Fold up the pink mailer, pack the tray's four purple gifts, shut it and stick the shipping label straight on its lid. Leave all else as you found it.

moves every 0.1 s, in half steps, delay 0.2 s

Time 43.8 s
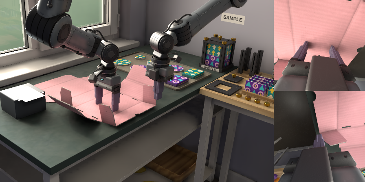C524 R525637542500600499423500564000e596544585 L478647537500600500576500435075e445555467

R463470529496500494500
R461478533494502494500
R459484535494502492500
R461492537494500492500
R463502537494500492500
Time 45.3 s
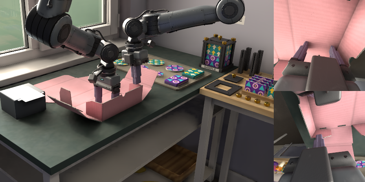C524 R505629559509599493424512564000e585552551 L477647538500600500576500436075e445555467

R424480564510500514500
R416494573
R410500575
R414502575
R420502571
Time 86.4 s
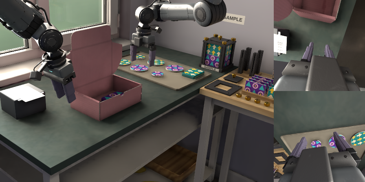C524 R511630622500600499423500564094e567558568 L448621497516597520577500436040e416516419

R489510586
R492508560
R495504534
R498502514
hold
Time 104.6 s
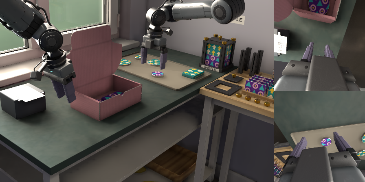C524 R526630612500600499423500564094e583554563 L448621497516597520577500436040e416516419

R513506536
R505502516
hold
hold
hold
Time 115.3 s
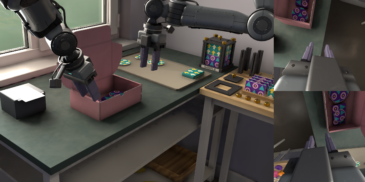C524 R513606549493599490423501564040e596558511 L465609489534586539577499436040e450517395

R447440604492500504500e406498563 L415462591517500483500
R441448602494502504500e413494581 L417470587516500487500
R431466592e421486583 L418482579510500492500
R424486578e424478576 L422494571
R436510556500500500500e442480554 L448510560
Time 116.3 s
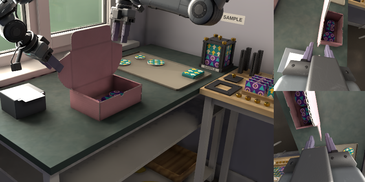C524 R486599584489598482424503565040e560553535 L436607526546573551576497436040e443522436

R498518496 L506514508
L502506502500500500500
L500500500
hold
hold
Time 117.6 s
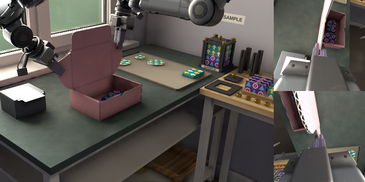C524 R485604583488598482424502565002e560553534 L438610528545573551576498436006e444524438

R508500490502534500500 L514502492502466502500
R510500488502546500500 L520502489502456502500
R509502484502556500500 L526502489502446502500
R509502482502562500500 L528502491502438502500
R507500480500566500500 L532502497502434500500
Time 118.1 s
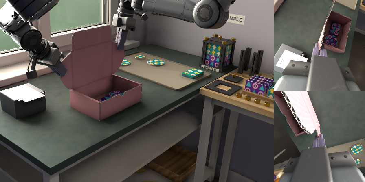C524 R487604581482598488446500584002e566556529 L441610526527573562592500461006e451530416

R505500480500568498500 L532502501500432500500
R501500478500568498500 L530502505500432500500e555536470
R497500478498568498500 L530502509502432500500e560542490
R495502478500566500500e511500520 L530502513502434502500e566550508
R495502478502562504500 L530502515504436502500e569554528
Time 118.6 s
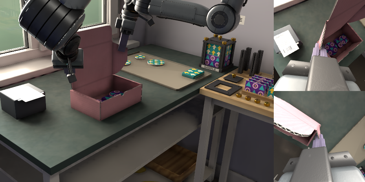C524 R489604576479598502507500600002e575558529 L448610525484573566597500523006e467540404

R497502478502556506500 L526504513506440504500e563550544
R497504480504550508500 L524506509506448506500
R501506478506540514500 L522510505510460512500
R509510476513530522500 L524514499517470517500
R517516473519518527500 L524520491523482523500
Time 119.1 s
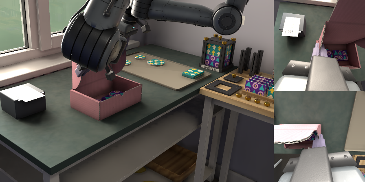C524 R488604571478596517558499582002e579558530 L455611527449569552571499571006e483552415

R523522475523508529500 L522524487525490529500
R525526477527502533500 L518528485527496533500
R525528481527500533500 L518530489529500535500
R523530481527500531500 L518532491527500533500
R519530483525500529500 L516530493525500531500
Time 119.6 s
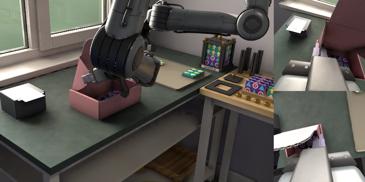C524 R494609564455581539567501574002e599556504 L460616524428539557562498579006e496557421

R514524488519498523500 L510524496519500525500
R508516492513498516500 L508516498513502518500
R502508494 L506508500
R500502496500500502500 L504502500502500502500
hold
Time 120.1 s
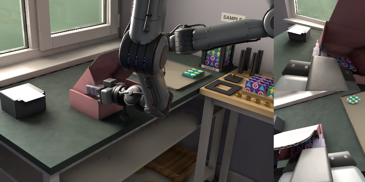C524 R498616561439560552566502575002e610554502 L463622523422511562562498578006e507559433

hold
R500500498500500500522
hold
hold
hold
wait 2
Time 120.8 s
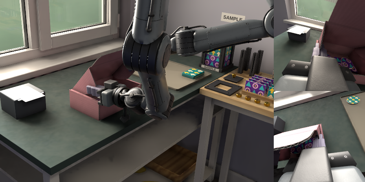C524 R498616561439560552567502575008e610554501 L463622523422510562562497578006e508559433

R502500500
R510492496
R518482487
R529470479
R541460481498500496506
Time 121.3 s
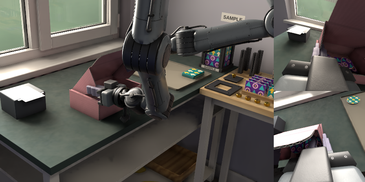C524 R499614560439560552567502575024e612553500 L463622523422510562562497578006e508559433

R550462514490500488500
R550468548483498481500e529502527
R531480541488498486500e526512557
R511494516e528512577
Re525510587 L500502500
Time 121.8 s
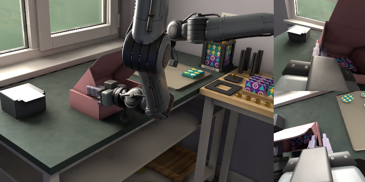C524 R510605563445570546566502575030e621551504 L463622522422510562562497578006e508559433

Re519508589
Re513504590
Re507500590
Re501498588
Re495496586
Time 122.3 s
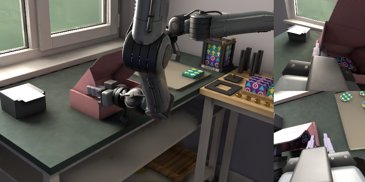C524 R511605564446570546566502575030e626552528 L463623523422510562562498578006e508559433

Re491492584
Re483486607
Re481486589
Re478486573
R500500498e474484569
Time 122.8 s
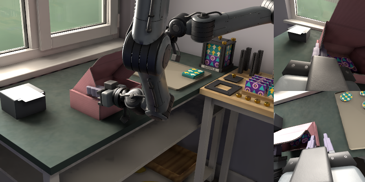C524 R511605564446570546566502575030e624550551 L463623523422510562562497578006e508559433

Re470482565 L500500500
Re468480561
Re458474577
Re460476563
Re464478551
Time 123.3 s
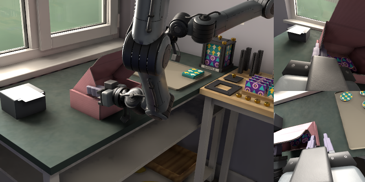C524 R511605563445570546566502575030e616545569 L463623522422510562562498578006e508559433

Re461476547
Re459476545
R502498504498498496540e471472545
R502494512498490488540e503462544
R505488518495482484540e531452539
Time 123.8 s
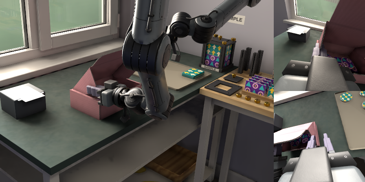C524 R511605564446570546566502575030e606538582 L463623523422510562562498578006e508560433

R507484520495478482540e543450535
R505484518495474480536e539456529
R496484510497470480500e527470519
R492484502499464480500
R490486500501460480500
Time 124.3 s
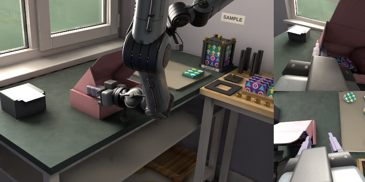C524 R512601569450580534550495586074e614527591 L463623523422510562562497578006e508559433

R488486500501458478500
R488486500501456476500e452498516
R486484502501450474500e435492522
R484482505503444470500e419488525
R486480502503440468500e409482525
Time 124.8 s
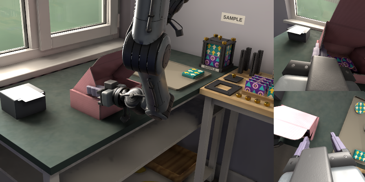C524 R508597569457589517511487598075e606526594 L463623523422510562562498578006e508559433

R486478502503440468500e403466529
R486478502503440466500e397446533
R484476505503440468500e393430529
R480476499503442468500e391428520
R474478491503444470500e382432502
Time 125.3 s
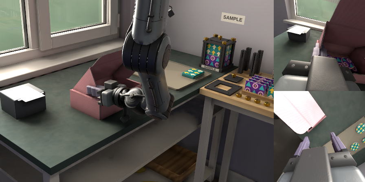C524 R504591570480598502454489588075e580514602 L463623523422510562562498578006e508559433

R457486469501458476500e387454484
R442496442502478488500e395480463
R431502418500492496500e400494451
R427504414
R429506416
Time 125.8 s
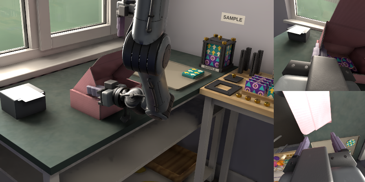C524 R490587559500600500424500564075e551504596 L463623523422510562562498578006e508559434

R431506418e418490435
R446514434e430474446
R467526461e457478465
R491532478e479492481
R509528484e492498492
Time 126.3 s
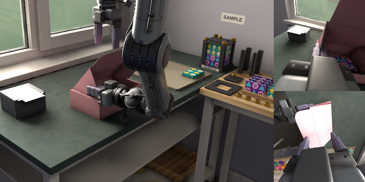C524 R475590540500600500424500565075e531501580 L463623522422510562562498578006e508559433

R517530483e496494498
R518538485e498502496
R514544490
R508546496
R500542502
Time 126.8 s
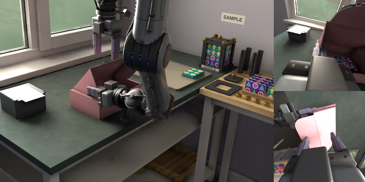C524 R478599536500600500424500565075e530501578 L464623522422510562562498578006e508559434

R494540506
R490536510
R486530512
R484524515
R484520515
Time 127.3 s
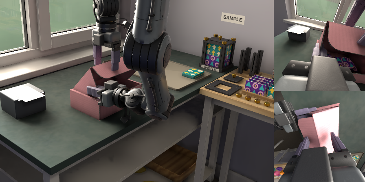C524 R476608537500600499424501565075e529506575 L463623523422511562562498578006e508559434

R486516512
R488510512
R492506508
R498504504
R508496496
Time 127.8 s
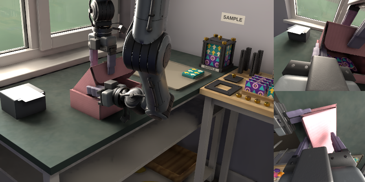C524 R473612540500600499423501564076e528507573 L463623523422510562562497578006e508559434

R518488487
R522478485
R522468485
R514472490
hold
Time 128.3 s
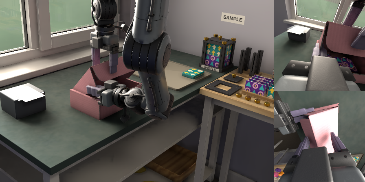C524 R477608537500600500424500564075e530506576 L463623523422510562562498578006e508559434

hold
R502500500 L502500500500500500518
hold
hold
hold
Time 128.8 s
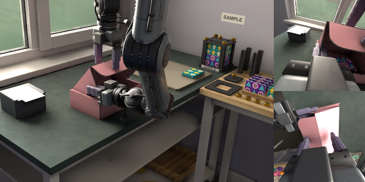C524 R478605536500600500424500565075e530505577 L463623523422510562562498578006e508559434

hold
hold
hold
L506500494
L516498487500500500506e513502478
L529496475e527502459
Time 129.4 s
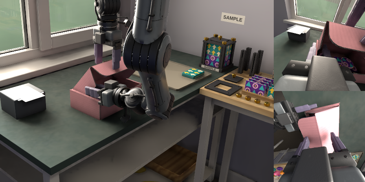C524 R478605536500600500424500565075e530505577 L464623523422510562562497578024e508559433

L543492459498500498500e530498447
L520486445492500492500
L478482435485502482500
L454482443477512481520
L461488467467528483500
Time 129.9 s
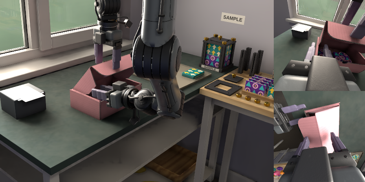C524 R478606536500600500424500565075e530505577 L470620512423517562562498578030e507557414

L476496497464542487500
L489504516466552493500
L497510526466556497500
L501512526466558497500
L501514526466558497500
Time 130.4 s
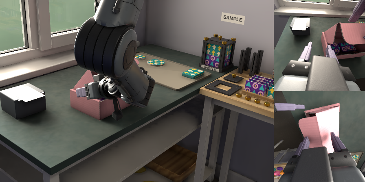C524 R478605536500600500424500565075e530505577 L462619508450546573585511551050e480543396

L499514524466558497500e413452521
L499514522466558497500
L499512520466558495500
L501512520466558495500
L497512518464558497500
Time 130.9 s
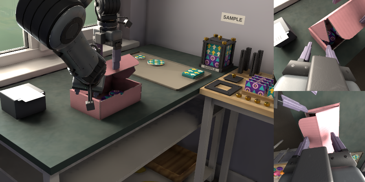C524 R478605536500600500424500565075e530505577 L462623514492571570598517494050e458532402

L499514518464558495500
L495514518466556495500
L496518514472544497500
L498526508484524499500
L502530504492510498500
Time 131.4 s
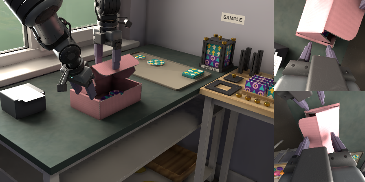C524 R478605536500600500424500565075e530505577 L461626518524589539581504442050e448528427

L502528502
L500518504
R500502500 L500514500
hold
hold
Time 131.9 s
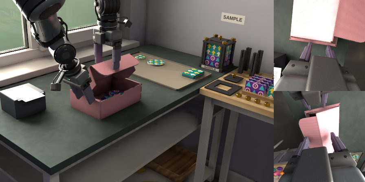C524 R478605536500600500424500565075e530505577 L461631518528590533576500435049e448530432

hold
R502512502500498500500
R504524506
R504532506e498508492
R502536504
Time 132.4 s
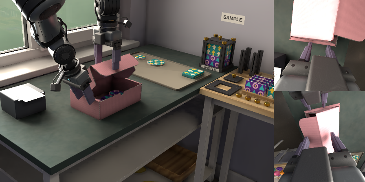C524 R478607536500600499423500564075e530506576 L461631518528590533576500435049e448530432

R498536502
R498538504
R496534506
R494530508
R494526508
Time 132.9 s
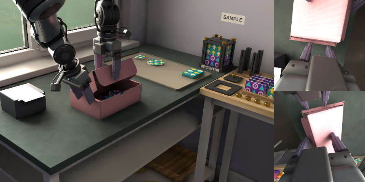C524 R478617537500600500423500564076e530510573 L461631518528590533576500435049e449529432

R494520508502500502500
R496518506504500506500
R498516504506500508500
R502518502510500512500
R506518500515500516500
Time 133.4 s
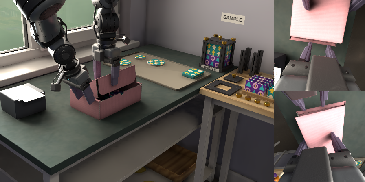C524 R477622538497600502423496564076e530513571 L461631518528590533576500435049e449529432

R508516496515500518500
R508514496513500516500
R504508498508500510500
hold
hold
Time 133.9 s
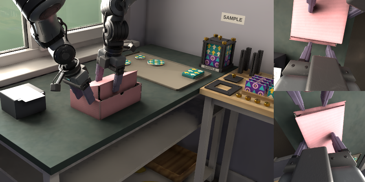C524 R478626537483598514425478562076e533515572 L461631518528590533576501435049e448530432

hold
R516496491
R527492481
R525500483496500494500
R516512487490500486500
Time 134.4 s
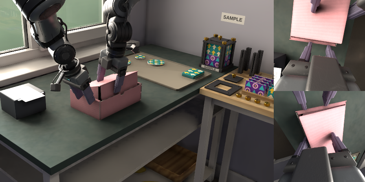C524 R480625535482597515425477562076e533516573 L461631518528590533576501435049e449530432

R510518494487500484500e494502490
R508518494487500484500 L500512500
R506514496488500486500 L498502496
R506514496488500488500 L492488492498498504481
R504514498492500490500 L480472489504496514500
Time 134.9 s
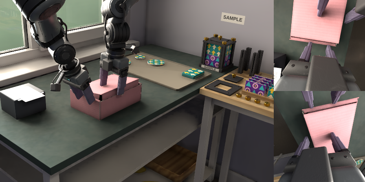C524 R482628533494600505423492564076e532517571 L461631518527590533576500435050e448529432

R504512498494500490500 L465462483513494530500
R504510498 L453474477519492543500e495478420
R502508498 L447484478526490553500e505484420
L447488480528488559500e518496427
L447488478528488559500e532514437
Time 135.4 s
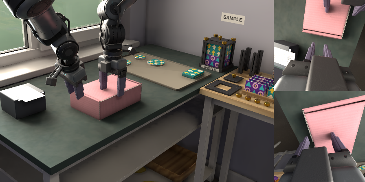C524 R483630533500600500423499564075e532518569 L450624514496589546574533442030e447525415

R502492500 L445486478528488559500e550534446
R504480502500500498460 L443484474528486561500e559546466
R505464518500500500460 L445482472528486561500e554550492
R507456540498500500460 L447482474528488559500
R512462562 L459484481524490549500
